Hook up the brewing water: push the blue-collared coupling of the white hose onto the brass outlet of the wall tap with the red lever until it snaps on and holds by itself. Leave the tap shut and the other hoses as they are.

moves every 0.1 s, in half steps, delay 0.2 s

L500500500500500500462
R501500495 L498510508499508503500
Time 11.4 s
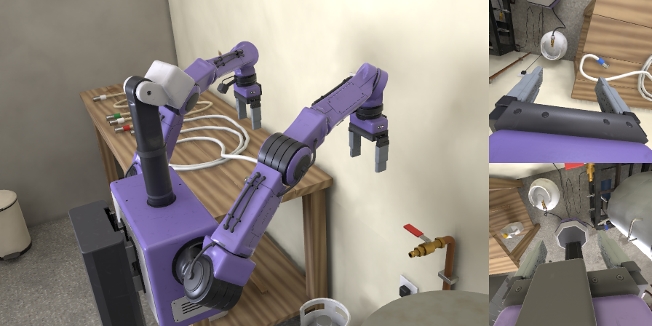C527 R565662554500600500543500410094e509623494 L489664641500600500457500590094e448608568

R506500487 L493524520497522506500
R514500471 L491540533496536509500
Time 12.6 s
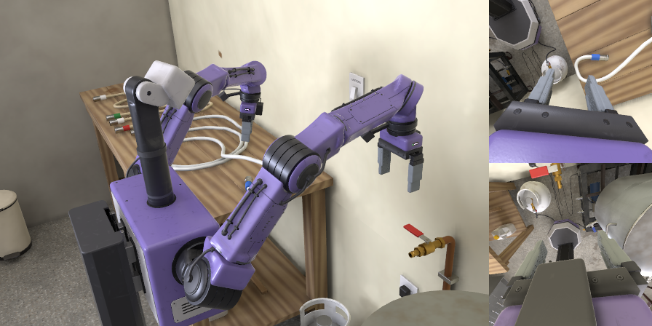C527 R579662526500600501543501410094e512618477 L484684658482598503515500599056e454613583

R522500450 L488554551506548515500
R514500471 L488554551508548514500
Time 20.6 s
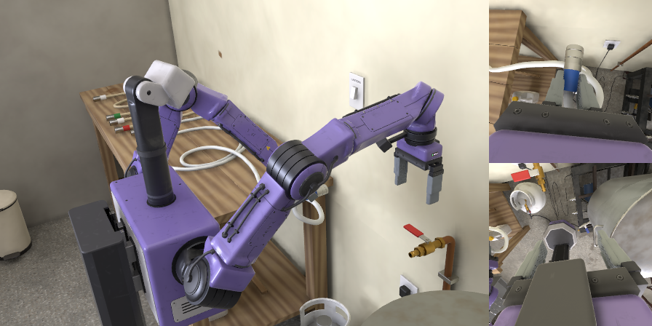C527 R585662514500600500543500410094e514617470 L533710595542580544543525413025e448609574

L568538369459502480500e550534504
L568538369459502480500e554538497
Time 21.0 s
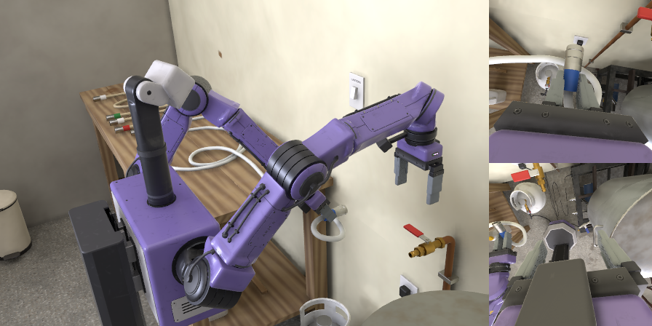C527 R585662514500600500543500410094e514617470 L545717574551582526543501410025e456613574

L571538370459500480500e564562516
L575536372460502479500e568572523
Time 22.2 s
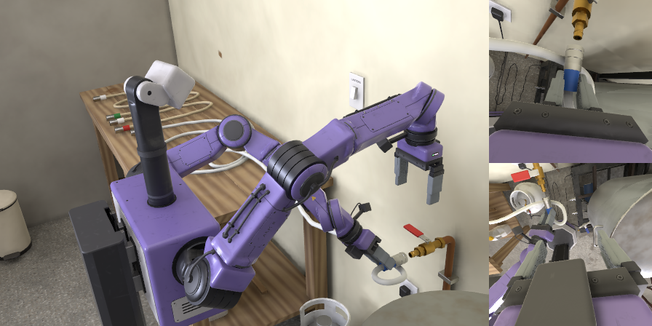C527 R585662514500600500543500410094e514617470 L577730534568573490538453420025e481645579

hold
hold
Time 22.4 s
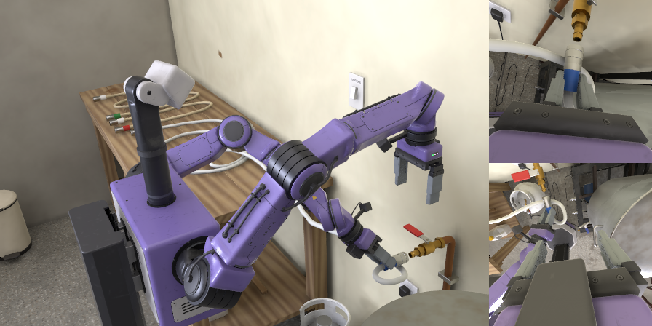C527 R585662514500600500543500410094e514617470 L577730534568572490538453420025e481645580

L510500501503500501500
L516500504504502502500
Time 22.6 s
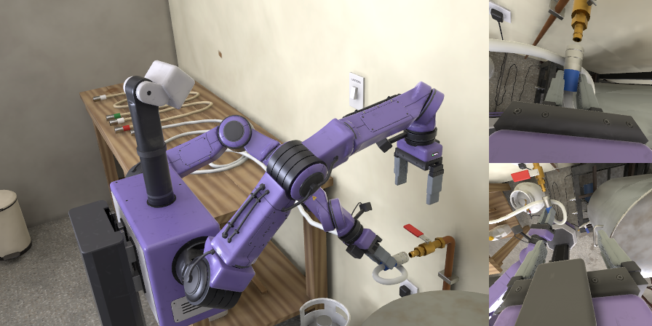C527 R585662514500600500543500410094e514617470 L577730534568572490538453420025e481645580

L522500506
L520500507
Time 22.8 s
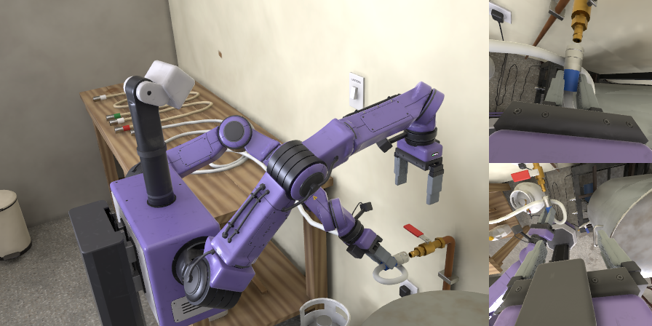C527 R585662514500600500543500410094e514617470 L577730534568573491538454420025e482645579

L520500507500500500500
L518498508
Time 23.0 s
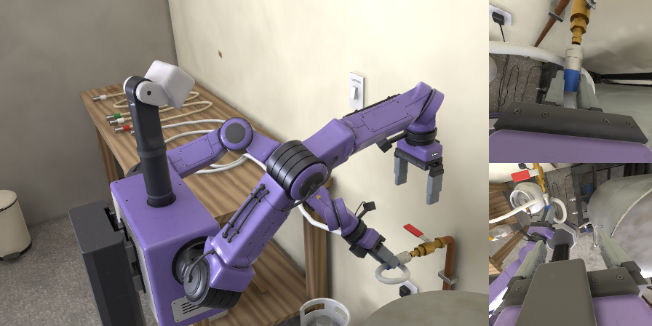C527 R585662514500600500543500410094e514617470 L580730535567574491538455419025e482647579

L517500506
L517498506
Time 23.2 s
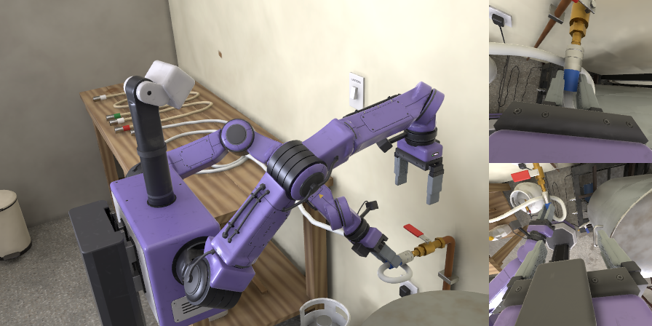C527 R585662514500600500543500410094e514617470 L581730535567574492539455419025e483648580

hold
L512500505
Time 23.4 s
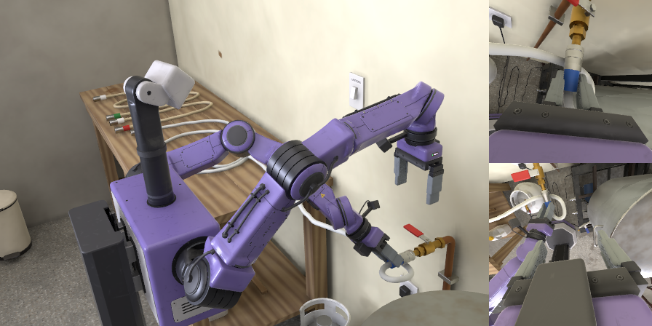C527 R585662514500600500543500410094e514617470 L582730536567574492539455419025e483649580

hold
hold
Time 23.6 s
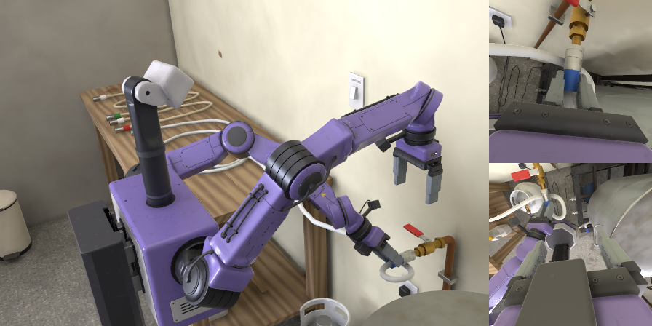C527 R584662514500600500543500410094e514617470 L582730536567574491539456419025e483650580

L517500506501500497500
L524500509
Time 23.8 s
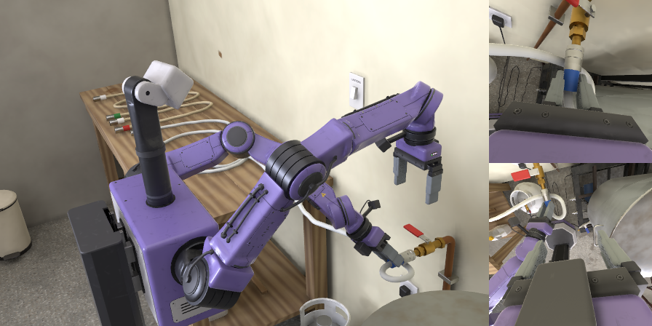C527 R584662513500600500543500410094e514617470 L582730536567574491539455419025e483650580

L529502511
L533502513501500495500
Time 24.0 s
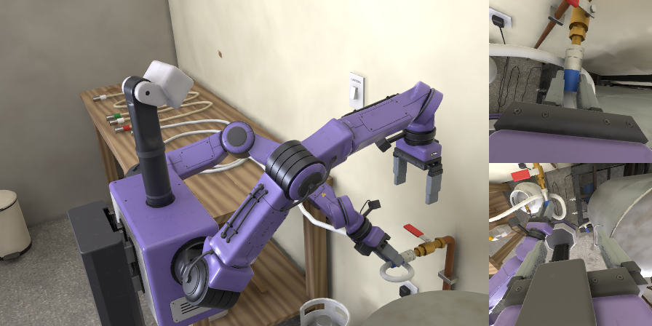C527 R584662513500600500543500410094e514617470 L583730536567574492539456419025e483650580

L535504512
L538504515
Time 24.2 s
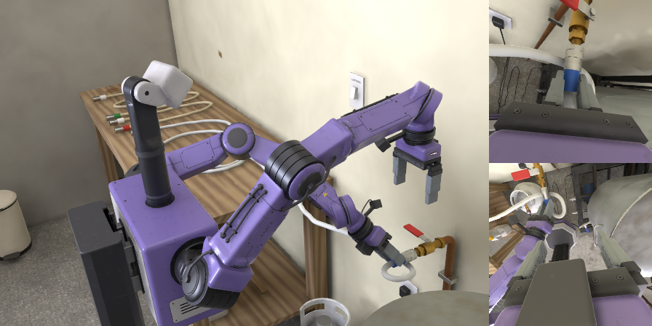C527 R584662513500600500543500410094e514617470 L584730537567574492539456419025e484651580

L542504517
R513506502 L546504520501498495500
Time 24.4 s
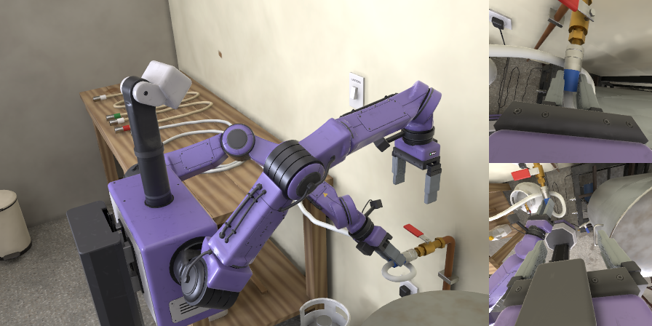C527 R583661513500600500543500410094e514617470 L584730537567574492539456419025e484652580

L547504522
L550504522
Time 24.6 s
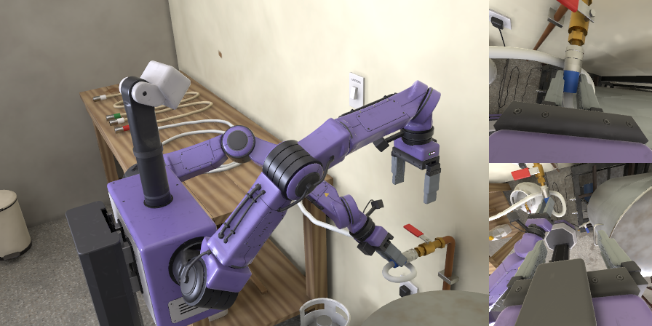C527 R583661513501600500543500410094e514617470 L585731537566574491539456419026e484654580

hold
hold
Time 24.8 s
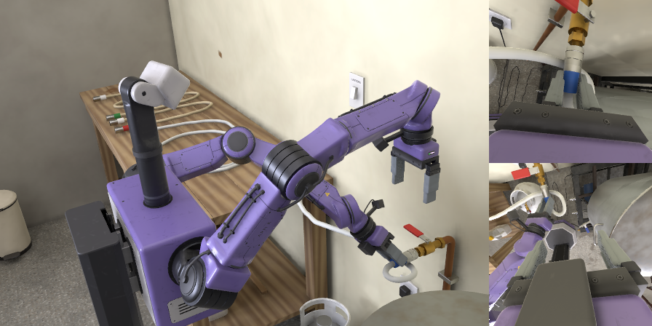C527 R583661513501600500543500410094e514618470 L585731537566574492539456419025e485655580

hold
L540504518
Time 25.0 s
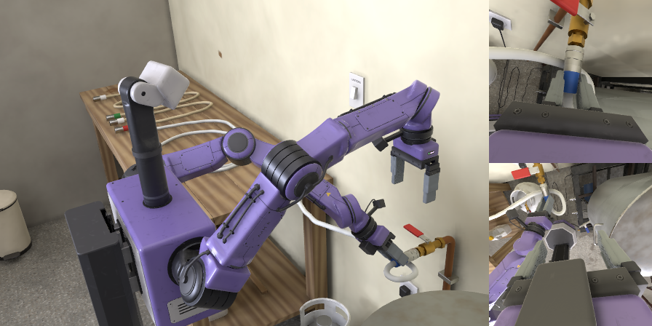C527 R583661513501600500543500410094e514618470 L586731537566574492540456419025e485656580

hold
hold
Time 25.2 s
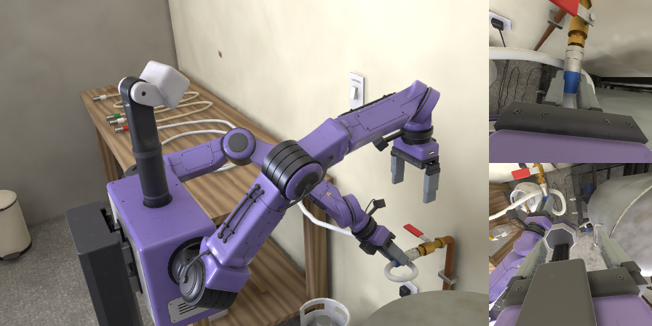C527 R583661513501600500543500410094e514618470 L586731537566574492540456420025e485656580

L528500512501500495500
L514496508
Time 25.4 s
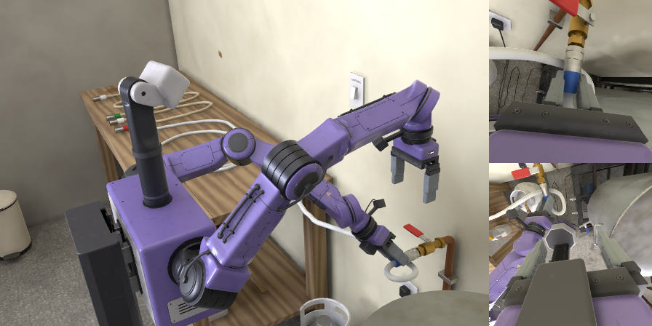C527 R583661513501600500543500410094e514618470 L586731537566574492540456420025e485656580

L504496502500502496500
L495494499501502497500
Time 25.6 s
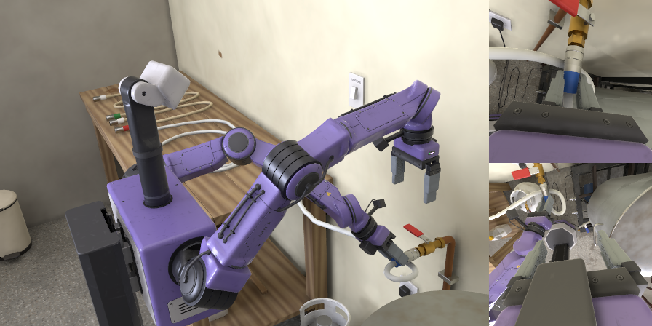C527 R583661513501600500543500410094e514618470 L586731537566574492540456420025e485655580

L495494499
L495494499
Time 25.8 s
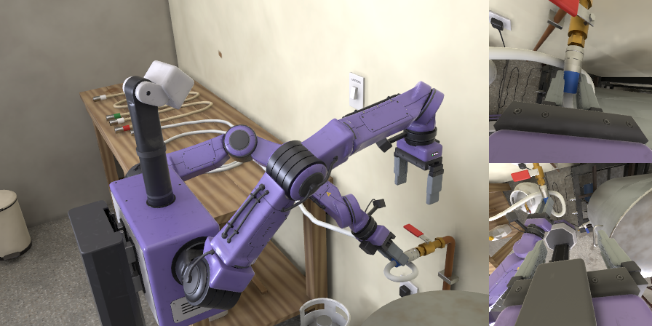C527 R585662513500600500543500410094e514618470 L586731537567574491539456420025e484653580

L492494498
Le499496503
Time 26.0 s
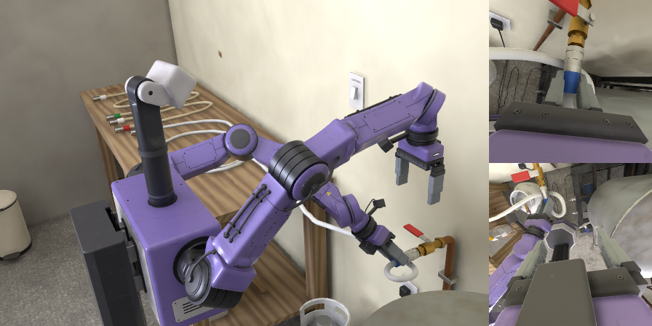C527 R585662514500600500543500410094e514618470 L586731537566574491539455419025e484652580

hold
hold
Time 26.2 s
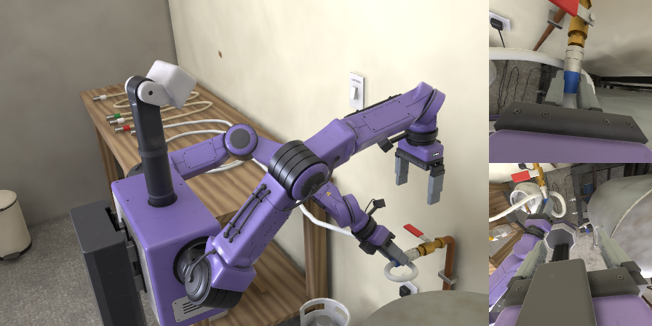C527 R585662514500600500543500410094e514617470 L586731537567574491539455419025e484652580

R496496500 L494494497
hold
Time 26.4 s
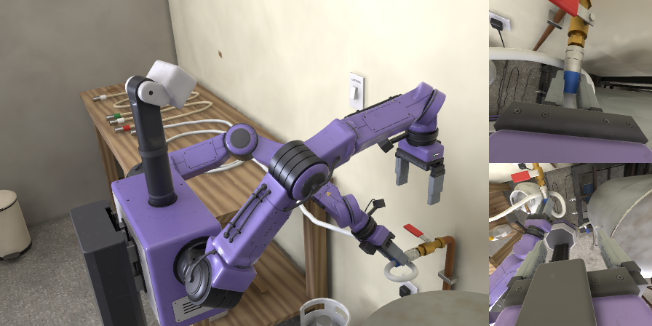C527 R585662514500600500543500410094e514617470 L586731537567574491539455419025e484652581

hold
hold
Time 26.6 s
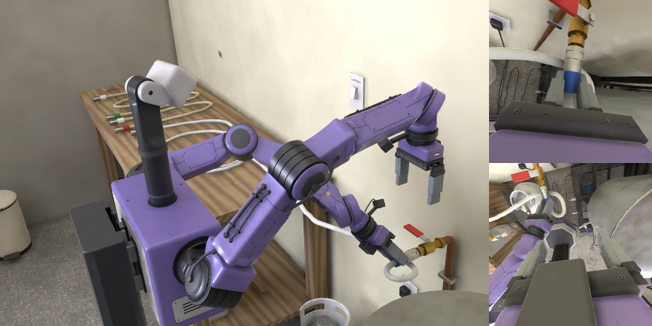C527 R585662514500600500543500410094e514617470 L586731537567574491539455419025e484652581

L494494497502500499531
hold
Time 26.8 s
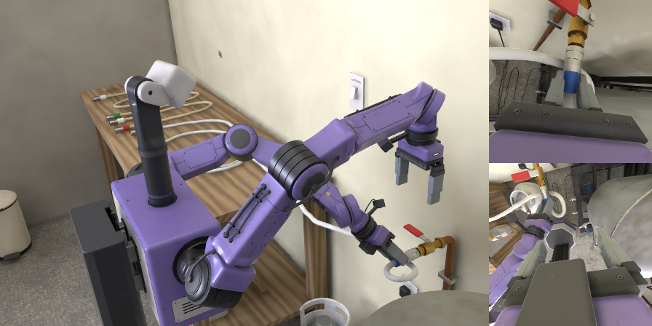C527 R585662514500600500543500410094e514617470 L586731537567574491539455419025e484653581

hold
hold
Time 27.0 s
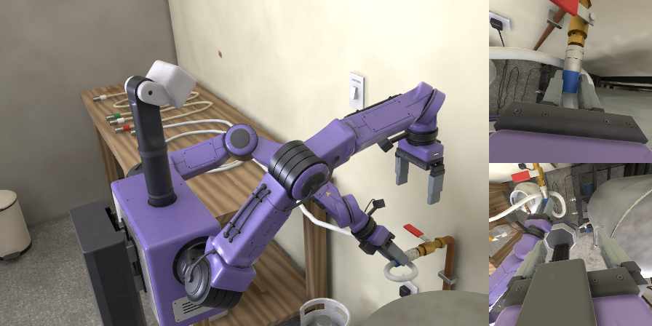C527 R585662514500600500543500410094e514617470 L586730537567574491539455419045e484652581

L492494502
R503502501 L478478506
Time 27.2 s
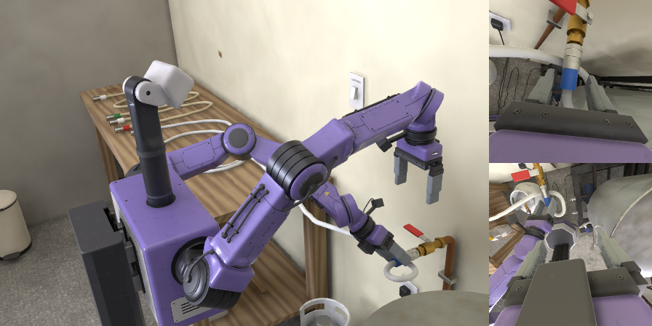C527 R584662513500600500543500410094e514618470 L585730537567574492539456419056e484652580

L462452506
L448426506
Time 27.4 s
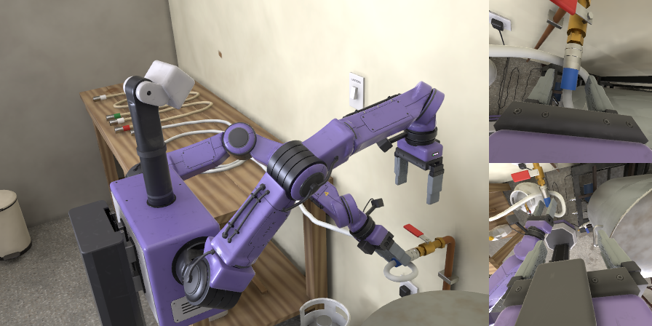C527 R585662514500600500543500410094e514618470 L585730537567574492539456419056e484651580

L446408506e456422532
L455398505e455430535
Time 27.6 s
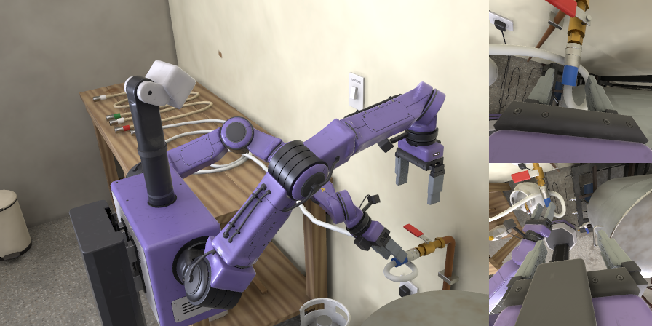C527 R585662514500600500543500410094e514618470 L583727538567574492539456419056e482647581

L466402505498500501538
L476412502
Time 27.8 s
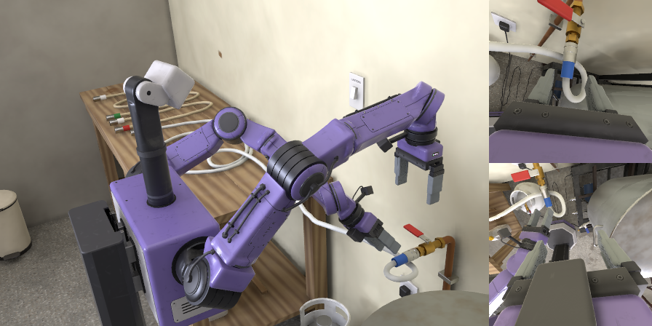C527 R585662513500600500543500410094e514618470 L577718538567573492538456419056e479640583

L484434500
L490460499
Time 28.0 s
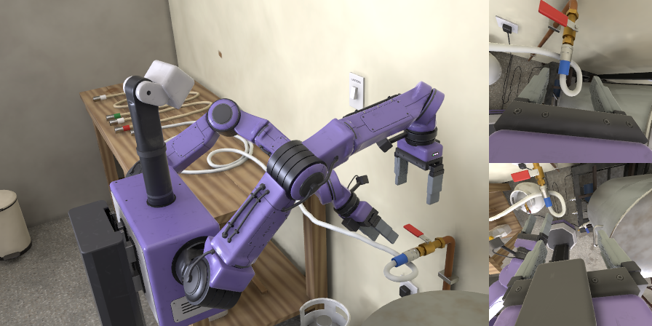C527 R585662514500600500543500410094e514617470 L574710539567573491538455419089e475635586

hold
hold
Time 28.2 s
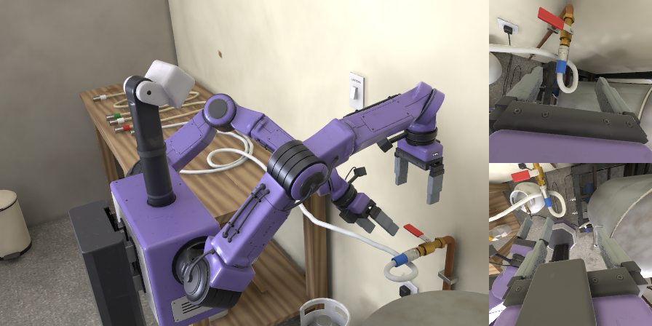C527 R585662514500600500543500410094e514617470 L573704539567573491538455419094e473632588

hold
hold
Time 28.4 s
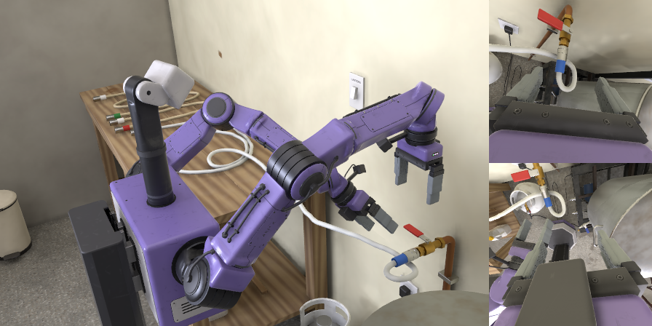C527 R585662513500600500543500410094e514617470 L573703539567574491539455419094e472632588

hold
hold
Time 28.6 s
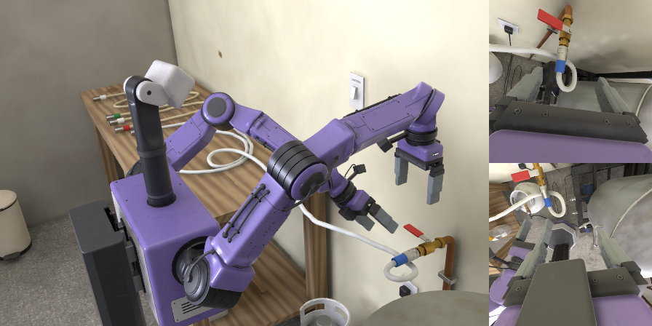C527 R585662514500600500543500410094e514617470 L573703539567574491539455419094e472631588

hold
hold
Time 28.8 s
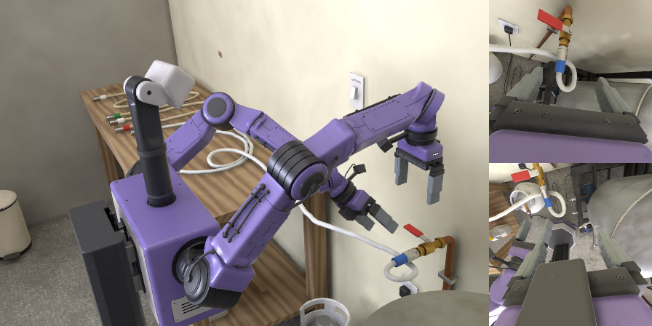C527 R585662513500600500543500410094e514617470 L573703539567574491539455419094e472631588

hold
hold
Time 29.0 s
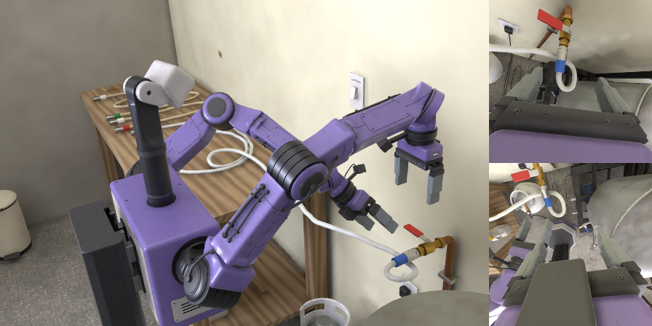C527 R585662513500600500543500410094e514617470 L573703539567574491539455419094e472632588

hold
hold
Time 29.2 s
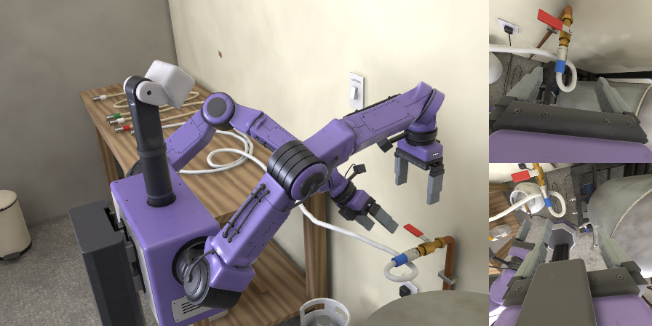C527 R585662513500600500543500410094e514617470 L573703539567574491539455419094e472632588

hold
hold
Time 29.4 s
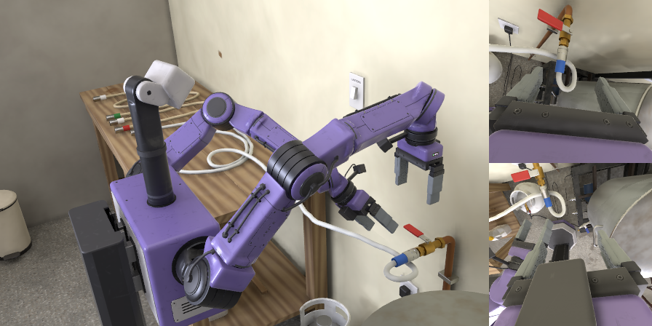C527 R585662513500600500543500410094e514617470 L573703539567574491539455419094e472632588

hold
hold
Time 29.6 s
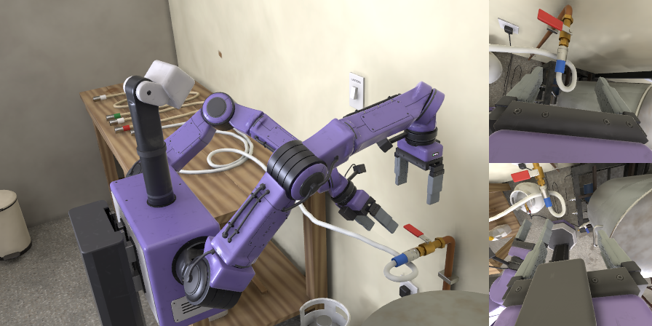C527 R585662513500600500543500410094e514617470 L573703539567574491539455419094e472632588

hold
hold
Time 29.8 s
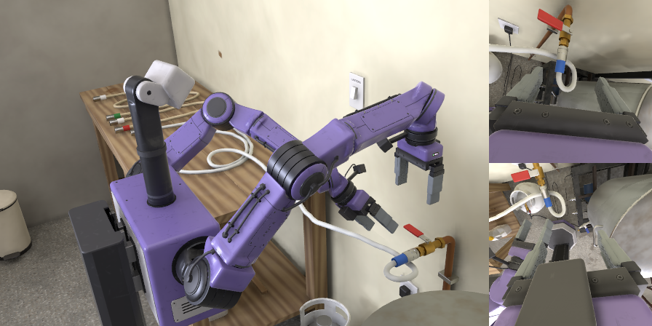C527 R585662513500600500543500410094e514617470 L573703539567574491539455419094e472632588

hold
hold
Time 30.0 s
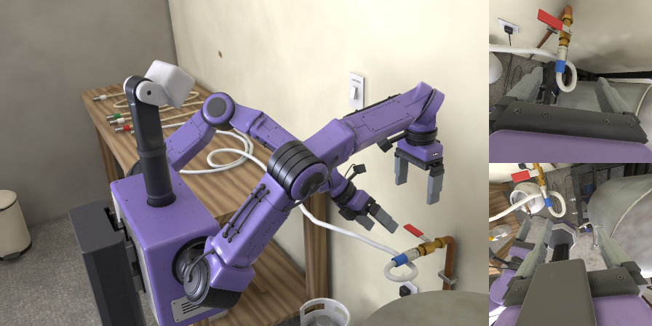C527 R585662513500600500543500410094e514617470 L573703539567574491539455419094e472632588

done
